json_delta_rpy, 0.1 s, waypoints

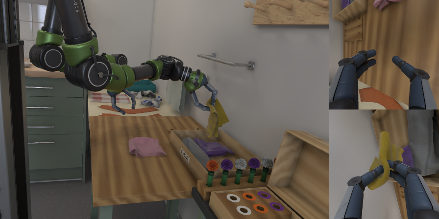R 626 -14 202, 57 -29 -77, -78 12 -62, 0, tips 0 -7 143, 12 9 145, -12 8 145. L 342 290 89, 51 -36 -78, -84 0 -55, 36, tips 0 27 146, 12 -26 147, -12 -26 147. Camera 199 -919 455, 25 93 -28, 97 -23 10

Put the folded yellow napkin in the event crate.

{"right": {"position": {"x": 3.4, "y": -4.0, "z": -0.7}, "rotation": {"roll": -2.6, "pitch": 1.2, "yaw": 2.2}, "thumb": {"thumb_x": 0.0, "thumb_y": 9.9, "thumb_z": -4.9}, "index": {"index_x": 0.0, "index_y": -8.7, "index_z": -3.8}, "middle": {"middle_x": 0.0, "middle_y": -9.6, "middle_z": -4.2}}, "left": {"position": {"x": -0.3, "y": -4.0, "z": -0.5}, "thumb": {"thumb_x": 0.0, "thumb_y": -0.8, "thumb_z": -0.1}, "index": {"index_x": 0.0, "index_y": -0.2, "index_z": 0.0}, "middle": {"middle_x": 0.0, "middle_y": 0.3, "middle_z": -0.1}}}
